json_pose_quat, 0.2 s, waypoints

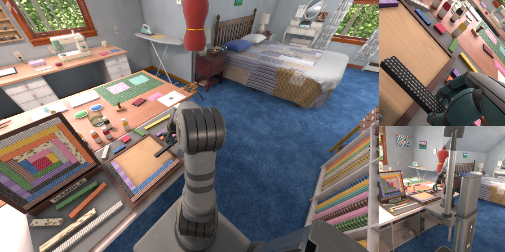R 399 -184 76, -22 0 -98, 98 0 -22, 18, tips 13 23 104, 20 53 105, 5 53 105. Base. Camera -4 99 670, 49 -52 -70, -73 -69 0
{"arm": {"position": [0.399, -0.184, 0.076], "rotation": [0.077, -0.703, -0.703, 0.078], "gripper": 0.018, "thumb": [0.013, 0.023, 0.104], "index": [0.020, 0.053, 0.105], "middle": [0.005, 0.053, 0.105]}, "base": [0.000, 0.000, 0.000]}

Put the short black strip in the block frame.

{"arm": {"position": [0.389, -0.126, 0.074], "rotation": [0.103, -0.697, -0.702, 0.104], "gripper": 0.003, "thumb": [0.014, 0.033, 0.102], "index": [0.019, 0.047, 0.104], "middle": [0.005, 0.050, 0.103]}}
